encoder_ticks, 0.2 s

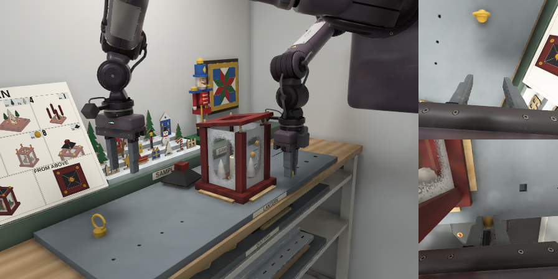R joints 94 30 -120 120 -63 -11 -4, 341 -103 54, -1 0 -100, 1 -100 0, 17. L joints 106 36 -126 77 -66 18 52, 569 275 133, 0 0 -100, 98 19 0, 52. Torso joints 720. Base. Camera -82 719 391, 64 -73 -26, -76 -65 -3
3114,2390,679,3409,1331,1926,2000,17,3253,2456,610,2930,1295,2253,2641,52,720,0,0,2048

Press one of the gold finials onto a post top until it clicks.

3173,2412,727,3464,1276,1987,2041,0,3253,2457,610,2930,1295,2253,2641,52,720,0,0,2048
